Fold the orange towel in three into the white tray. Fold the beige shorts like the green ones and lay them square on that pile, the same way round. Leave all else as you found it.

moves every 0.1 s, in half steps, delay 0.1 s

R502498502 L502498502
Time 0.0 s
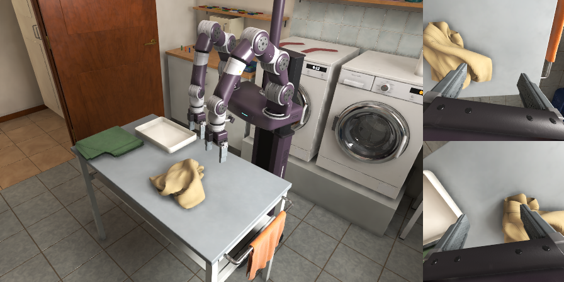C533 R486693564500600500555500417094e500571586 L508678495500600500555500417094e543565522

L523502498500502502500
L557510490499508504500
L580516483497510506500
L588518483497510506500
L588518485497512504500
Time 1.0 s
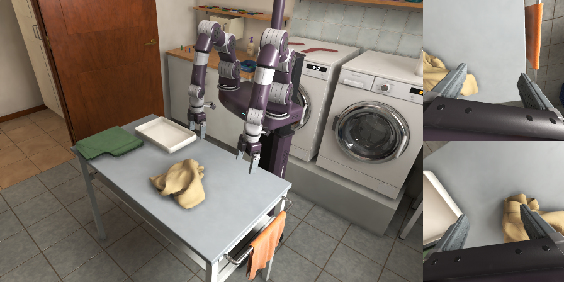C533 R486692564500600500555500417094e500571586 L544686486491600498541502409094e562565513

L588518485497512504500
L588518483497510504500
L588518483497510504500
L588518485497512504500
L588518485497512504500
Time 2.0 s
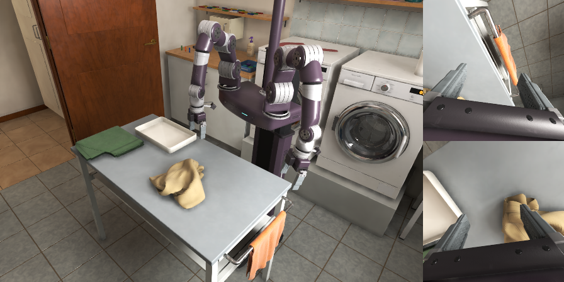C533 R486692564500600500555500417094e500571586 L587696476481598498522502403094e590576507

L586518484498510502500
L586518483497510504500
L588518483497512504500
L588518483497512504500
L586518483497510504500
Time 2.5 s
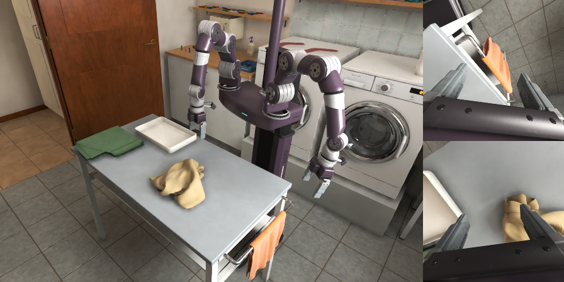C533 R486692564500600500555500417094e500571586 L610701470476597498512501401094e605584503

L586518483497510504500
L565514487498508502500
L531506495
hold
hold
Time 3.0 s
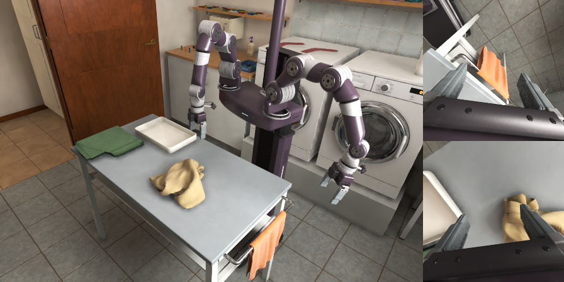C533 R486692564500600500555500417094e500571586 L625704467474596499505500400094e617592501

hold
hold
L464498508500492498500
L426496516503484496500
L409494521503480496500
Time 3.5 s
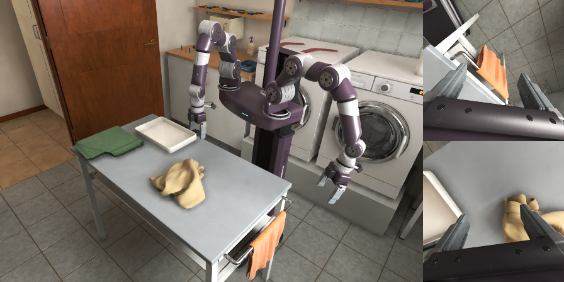C533 R486692564500600500555500417094e500571586 L620704468475597498509500400094e615591501

L407492520503478496500
L407494520503478496500
L409496521504480499500
L409496521504480499500
L409494521503478496500
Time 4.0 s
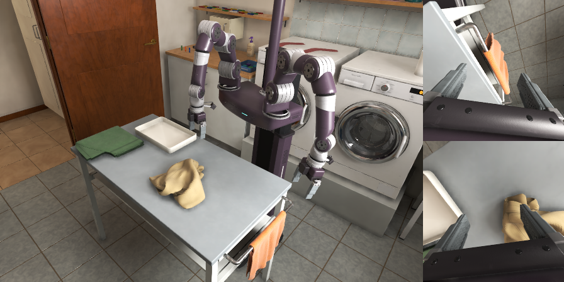C533 R486692564500600500555500417094e500571586 L597704473479598496528502404094e600584502

L409494521503478496500
L409494521502480498500
L411494519502480498500
L409494521502478498500
L409496521504478499500
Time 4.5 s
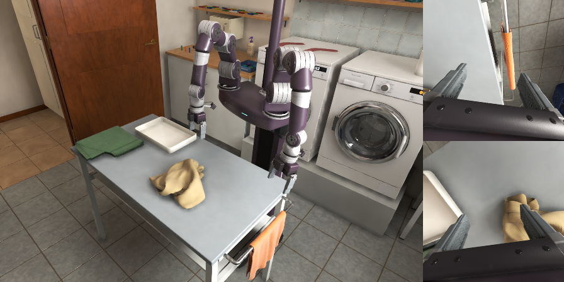C533 R486692564500600500555500417094e500571586 L573703478484599495546503411094e584580504

L409494521504480499500
L407494520502480498500
L409494519502478498500
L409494519502478498500
L409494521502480498500
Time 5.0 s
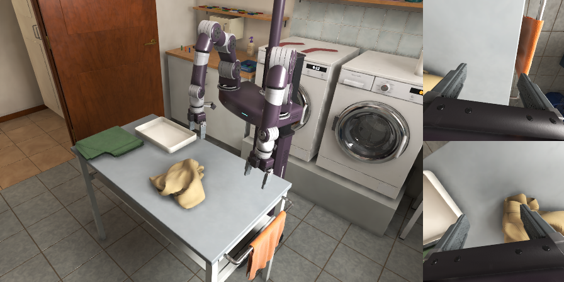C533 R486692564500600500555500417094e500571586 L550702484488599495563503422094e565578505

L409494521502480498500
L412494517504480499500
L429494514504484501500
L447496511502488500500
L458496509500490500500
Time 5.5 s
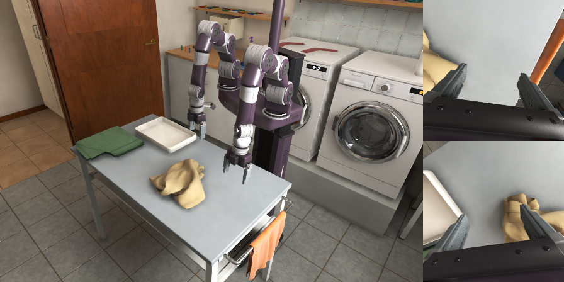C533 R486693564500600500555500417094e500571586 L529701488492600496575503434094e545576504

L460496509502492500500
L458496509502492500500
Re498502500 L454496510502490498500e471504515
L450494508500488498500
L450492510501486496500
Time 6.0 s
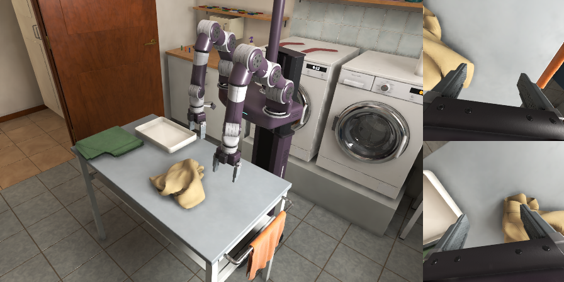C533 R486693564500600500555500417094e500570585 L518702491493600497580504440094e536576505

L435486513501484496500
L422496519503482496500
L411496519502478498500
L409496519502478498500
L409496521502478498500
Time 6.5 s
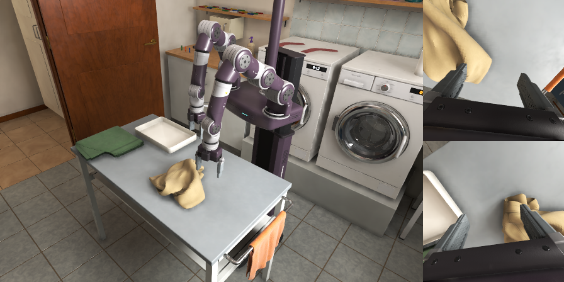C533 R486692564500600500555500417094e500571586 L499700495497600497589502454094e527579513

L411496521502478498500
L411496521504478499500
L411496521504480499500
L436498515502486498500
L472498507
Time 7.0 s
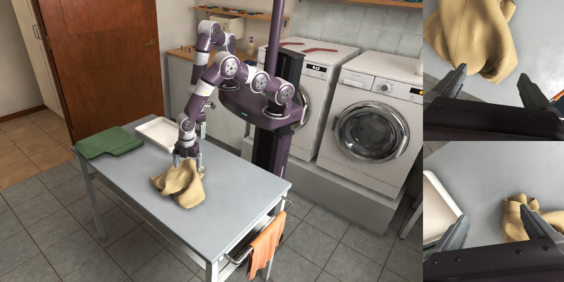C533 R486693564500600500555500417094e500571586 L475699501501600499596499472094e516589520

hold
hold
hold
hold
hold
L502498502
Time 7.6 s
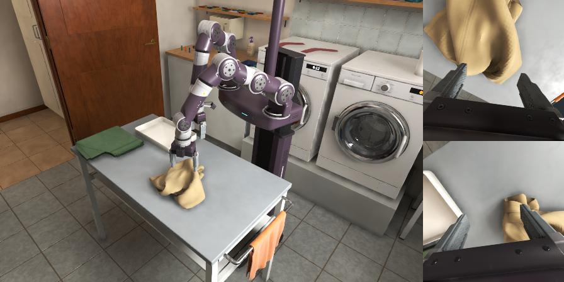C533 R486692564500600500555500417094e500571586 L474699501500600500596500472094e516589520

hold
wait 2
B498500502
B489502512
B474505529
B459507544
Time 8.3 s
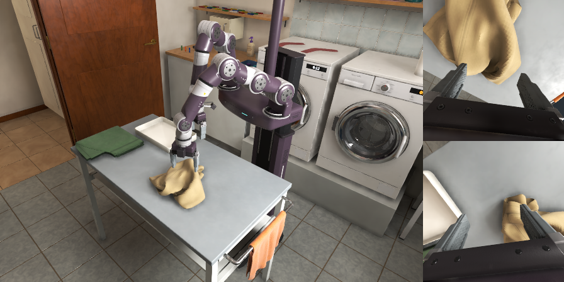C533 R487693564500600500557500418094e502571586 L476700500501600500596499473094e518589521

B449509554
B447509557
B451508553
B462506542
B476504526
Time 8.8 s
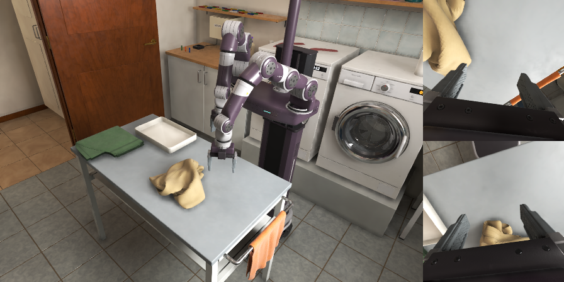C533 R519692562499600500571500429094e527570586 L520699497499600500600500491094e555589524

B492503509
B500507501
B501516499
B500526499
B500535500
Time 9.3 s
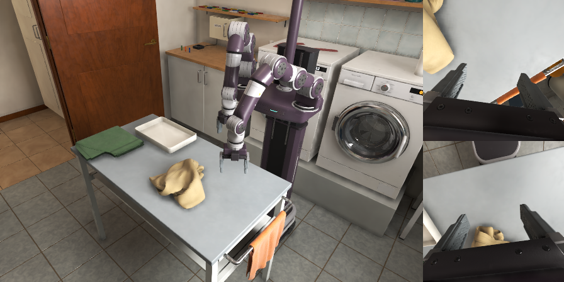C533 R525693560501600500574499432094e535571584 L529700495501600500600499496094e566589524

B500542500
B500550500
B500557499
B501561499
B500567499
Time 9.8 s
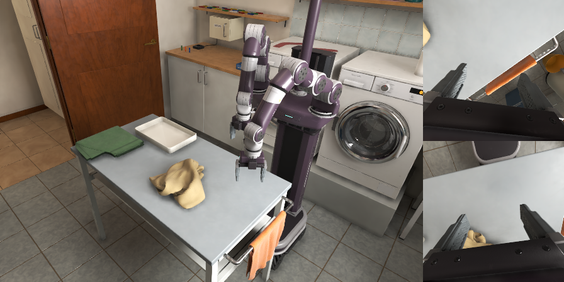C533 R543693544500600500574500432094e552571569 L547699480500600500600500496094e583589508

B500570500
B500573500
B500573500
B500573499
B500571499
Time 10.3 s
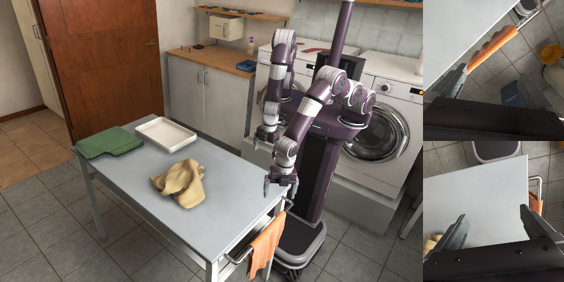C533 R570692519500600500573500432094e579571544 L574699455500600500600500495094e610589484

B500570500
B500564500
B500559500
B500553499
B500547499
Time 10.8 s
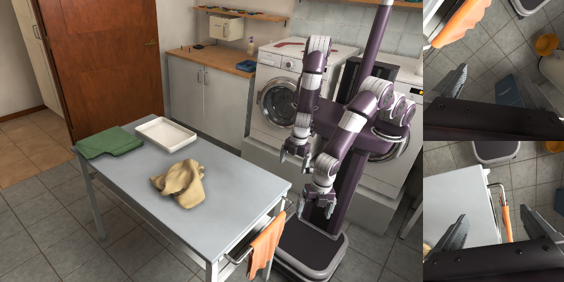C533 R596692495500600500573500432094e604571520 L600699431500600500600500495094e635589460

B500539500
B500531500
B500521500
B500512500
B501506496
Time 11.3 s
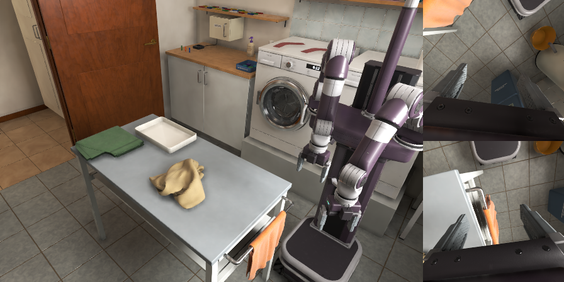C533 R610692483500600500573500432094e618571508 L613700418500600500600500495094e649589448

B504508483
B508516465
B512523450
B513525446
B511523452
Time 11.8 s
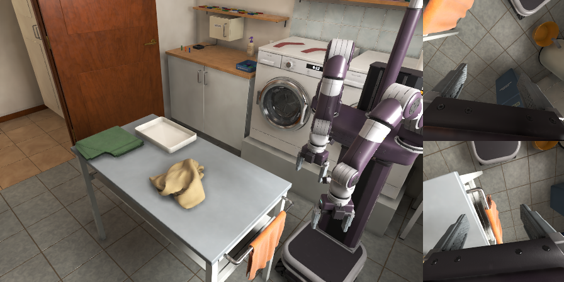C533 R608692483500600500567500426094e619571506 L606699419500600499599500487094e644589444

B507516467
R501498508
B501501496
B501500498
B501502497
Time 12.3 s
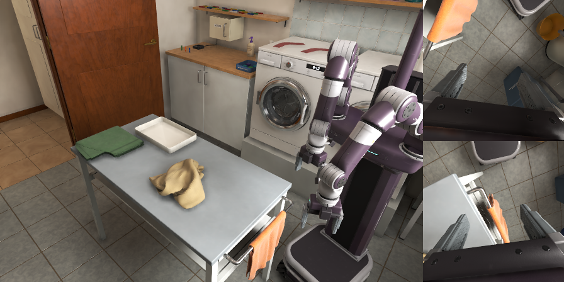C533 R606693483500600500559500419094e619571506 L598699419500600500597500477094e638589441

B501503495
B502504493
B502504491
B502505490
B502505489
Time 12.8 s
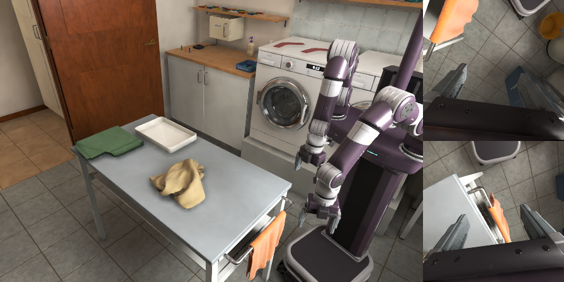C533 R605693483500600500558500418094e619571505 L596699419500600500597500475094e637589440

B503506488
B503506486
B503507485
B503508485
B504508484
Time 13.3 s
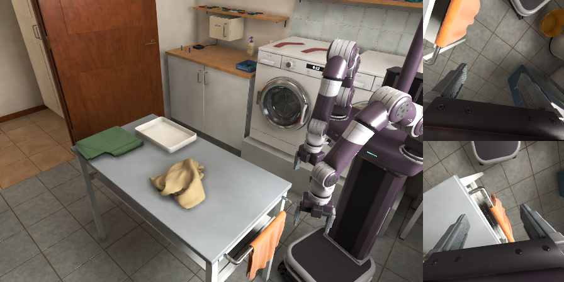C533 R604693483500600500554500416094e619571505 L591699420500600500595500470094e633589439

B504508483
B504508482
B504509482
B504509482
B504509481
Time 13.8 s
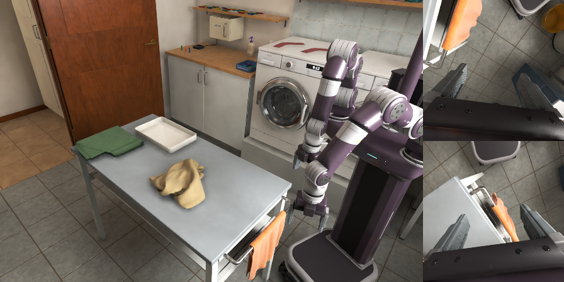C533 R603693484500600500548500412094e619571504 L586699422500600500593500464094e629589438

B504509481
B504509482
B504509482
B504508483
B504508483
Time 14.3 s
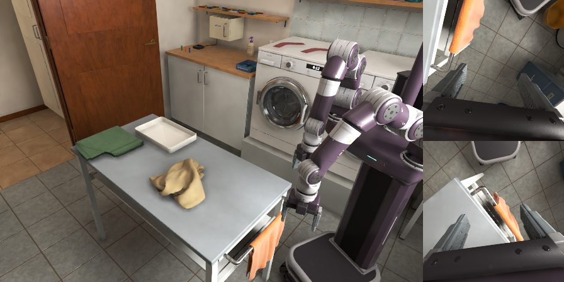C533 R602693484500600500542500409094e619571504 L581699424500600500591500458094e625589437

B504508484
B504507484
B503507486
B503506487
B503506488
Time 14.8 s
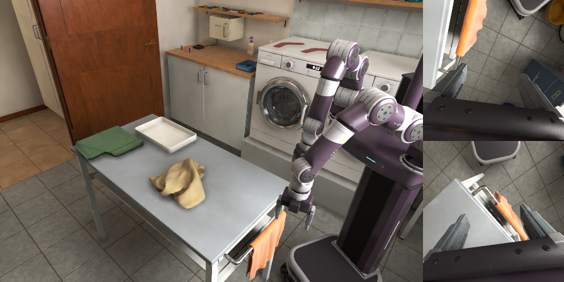C533 R601693485500600500537500407094e619571503 L576699426500600500588500452094e620589436

B502505489
B502505490
B502504492
B502503494
B501502495
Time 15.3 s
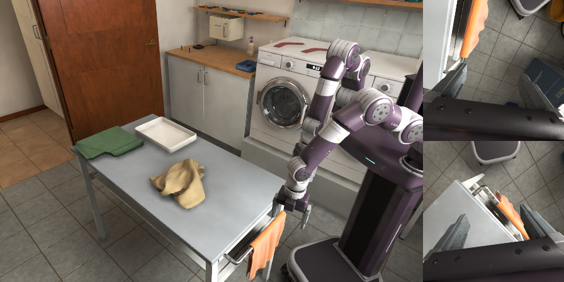C533 R600693485500600500534500406094e619571503 L573699427500600500586500450094e618589436

B500501496
hold
hold
hold
hold
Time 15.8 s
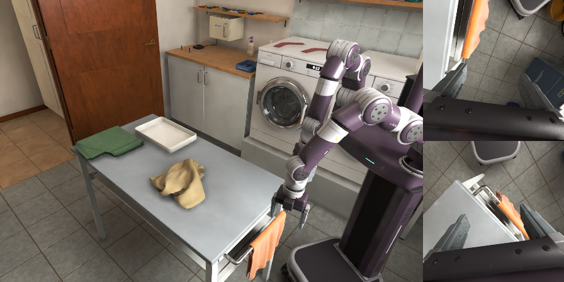C533 R600692486500600500532500405094e619571503 L573699428500600500586500449094e618589436

hold
hold
hold
hold
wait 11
R492528490507490505493 L489522504505504507493
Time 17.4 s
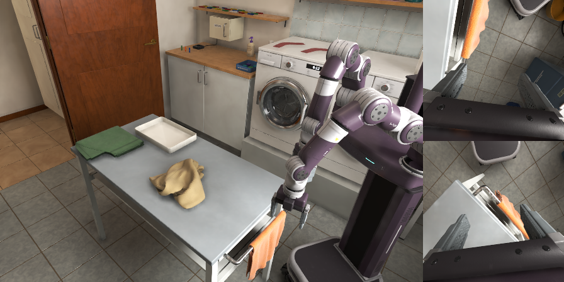C533 R600693486500600500532500405094e619571503 L573699427500600500586500449094e618589436

R481558478513482508485 L474548508510506514485
R477572472516478511500 L466562506511508516500
R477570472516476513493 L464562506511508518493
R476570474516476513500 L468560509511508518500
R478570474516476513493 L470558511513508519493
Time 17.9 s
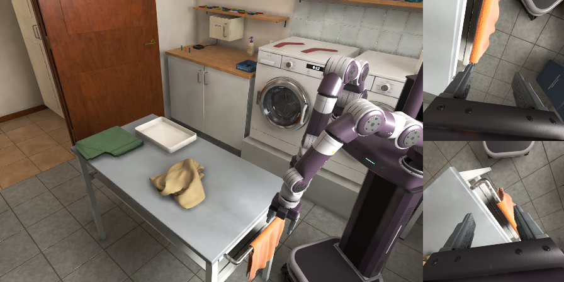C533 R595706481493599511545513412072e616584493 L566711429491599507582512444072e614598433

R476570474516476515500 L468558511513508519500
R474570473516476515492 L466558508513508519492
R475570471516476513500 L468560509511508518500
R475568471514476513493 L468560509511508518493
R475568471514476513500 L468558509513508519500
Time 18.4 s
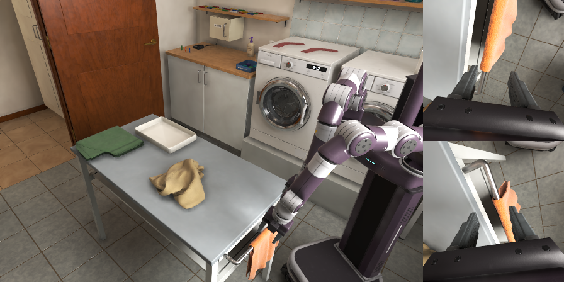C533 R588725474480595523560531427057e616606481 L558727431478596519575529441057e611615430

R478564474514478513500 L470552509511508518500
R487540483508486510500 L481532507508506514500
L491512503503502507500
hold
hold
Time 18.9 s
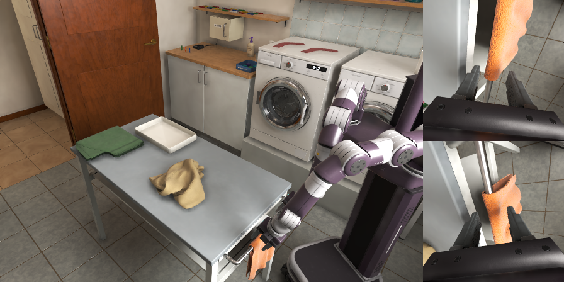C533 R584737468469591529567542439050e618622476 L552737433469591528568542440050e610629427

hold
hold
R500498502
hold
hold
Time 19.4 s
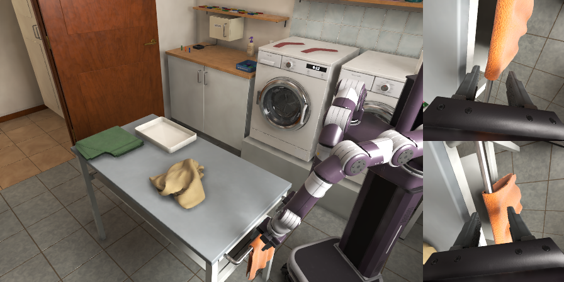C533 R583737468469591528567542439050e618622476 L552737433469591528568542440050e610629427

hold
R497516508500498500497 L496516510500500500497
R489534514500498500495 L489534516
R487544518500500500500 L486542520
R489540514 L487538518
R494526509 L494524513
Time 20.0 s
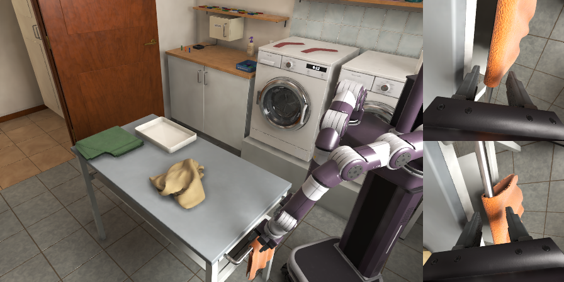C533 R581743471469591528568542440045e616627477 L550743435469591528568542440050e611637429

R499508506 L499508506
R502498502
hold
hold
L502498502500500500497
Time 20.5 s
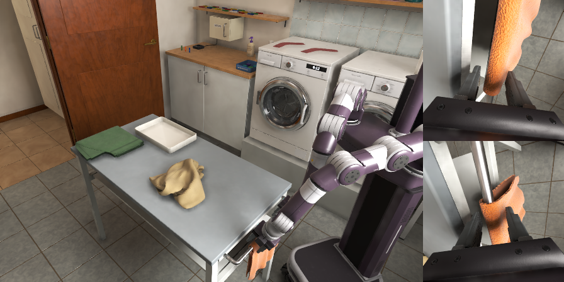C533 R581747472468591528568542440045e615631477 L549747437469591528568542440047e611641430

L502498502500500500497
hold
hold
hold
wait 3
R502498502500500500497 L502496502500500500497
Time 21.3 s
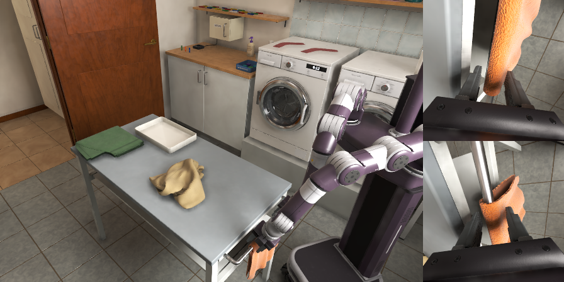C533 R581747472468591528568542440045e615631477 L549747437469591528568542440044e611641431

hold
R502498500500500500497 L502498502500500502497
hold
R500498502500500500497 L502498502500500500497
R500498502
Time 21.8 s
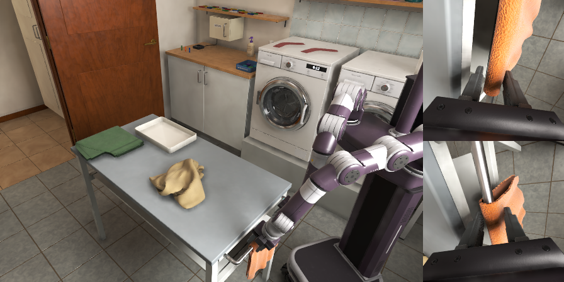C533 R581747472469591528568542440039e615631477 L548747437468590528568543440038e611641431

R502498502500500500497 L504498503500500500497
L504498501
R502498500500500500497 L502496500500500500497
hold
R500500502500500500497 L502498502500500500497
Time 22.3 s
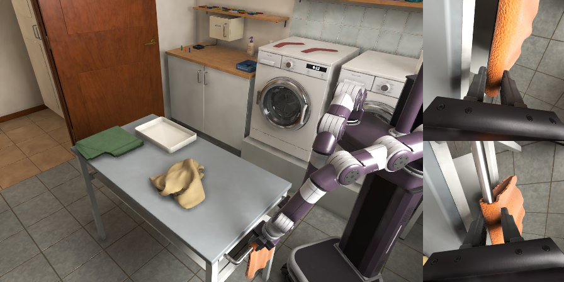C533 R581747472469591528568542440030e615631477 L549747437469591528568542440029e611641430

hold
R502498502498500500497 L502498502500500500497
hold
R502498500500500502497 L502498502500500500497
hold
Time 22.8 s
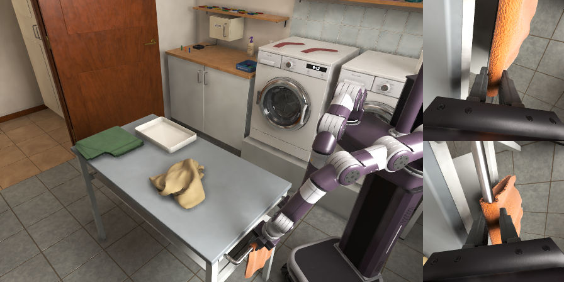C533 R581747472469591528568542440024e615630478 L549747437469591528568542440024e611641431

R502498500500500500497 L502498502500500502497
hold
R502498500500500500497
L502498502500500500500
hold
